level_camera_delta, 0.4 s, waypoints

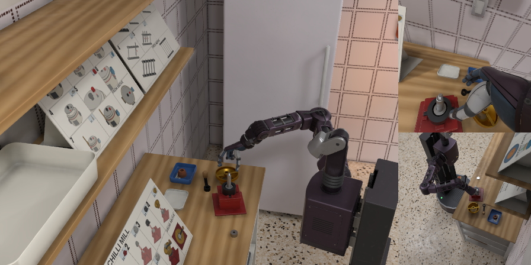R 92 1115 1505, -21 90 -38, -87 1 49, 64, tips 13 1 105, 20 77 106, 5 77 105, -9 34 55, -18 33 50. Base. Camera 1281, -1 53 85, 100 3 0

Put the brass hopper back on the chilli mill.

R502582606510527493499t500499500i500500500m500499500r500500500l500500500 B500500500
